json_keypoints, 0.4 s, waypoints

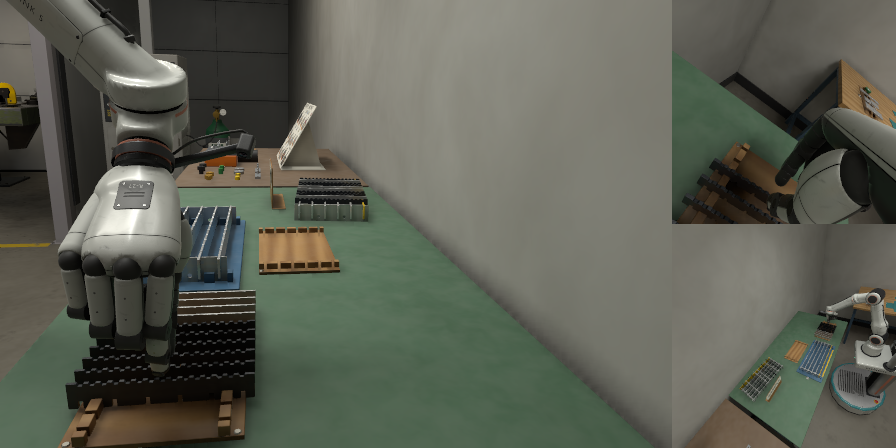R 474 -353 70, 0 0 -100, -19 -98 0, 1, tips 21 49 177, 22 83 178, 9 62 106, -14 57 94, -30 56 85. Base. Camera 482 -863 344, 33 91 -26, 94 -34 2
{"arm": {"points": [473.8, -352.4, 190.2, 475.8, -342.2, 70.1, 471.7, -363.2, 70.2], "thumb": [20.9, 49.4, 176.6], "index": [22.5, 82.5, 177.8], "middle": [9.1, 61.6, 105.7], "ring": [-14.3, 57.1, 94.0], "little": [-30.0, 55.5, 85.0]}, "base": [0.0, 0.0, 0.000]}

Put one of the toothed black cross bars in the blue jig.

{"arm": {"points": [470.5, -357.0, 174.4, 473.9, -346.3, 54.4, 469.7, -367.5, 54.3], "thumb": [20.8, 49.5, 176.8], "index": [22.3, 83.4, 178.1], "middle": [9.1, 61.5, 105.7], "ring": [-14.4, 57.1, 94.0], "little": [-29.5, 55.6, 85.1]}, "base": [0.0, -0.1, 0.000]}
